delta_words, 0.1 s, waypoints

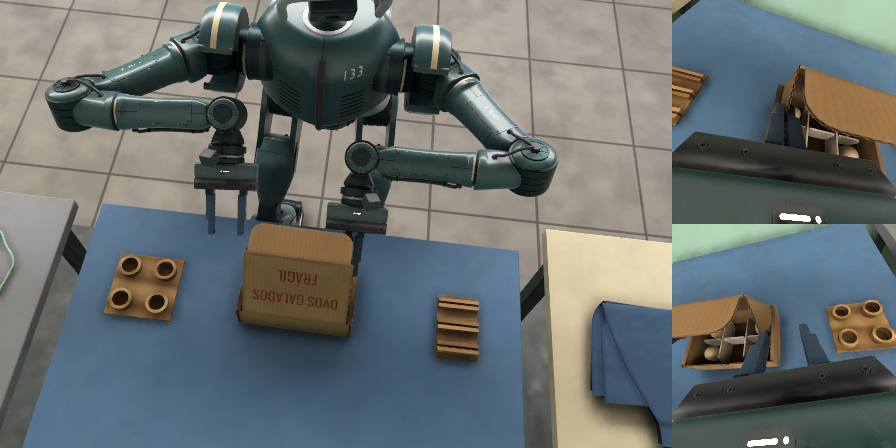R -166 1036 538, -2 59 -80, -100 -1 1, 43. L 67 1069 473, -8 54 -84, -100 -3 8, 2. Base. Camera 1189, 3 88 47, 100 -4 0

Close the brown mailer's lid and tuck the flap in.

R left 1 up 4 near 3 tipaway 2 ccw 4 tipleft 1 open 22 L right 0 tipaway 0 open 1 B500500500
